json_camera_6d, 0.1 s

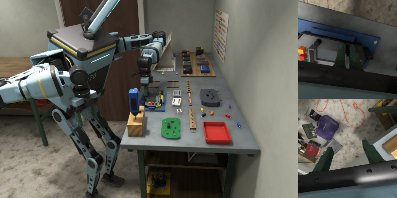R -269 90 983, 5 89 44, 59 -39 71, 70. L -16 -35 1433, 4 89 45, 12 -45 89, 10. Base. Camera 650, -4 -89 -44
{"right": {"position": [-0.269, 0.090, 0.983], "rotation": [-0.806, -0.226, 0.547, 0.590, -0.386, 0.709], "gripper": 0.070}, "left": {"position": [-0.016, -0.035, 1.433], "rotation": [-0.992, -0.016, 0.122, 0.116, -0.447, 0.887], "gripper": 0.010}, "base": [0.000, 0.000, 0.000]}

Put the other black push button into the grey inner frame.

{"right": {"position": [-0.269, 0.089, 0.983], "rotation": [-0.806, -0.226, 0.547, 0.589, -0.386, 0.709], "gripper": 0.070}, "left": {"position": [-0.016, -0.030, 1.435], "rotation": [-0.992, -0.018, 0.121, 0.117, -0.448, 0.886], "gripper": 0.000}, "base": [0.000, 0.000, 0.000]}
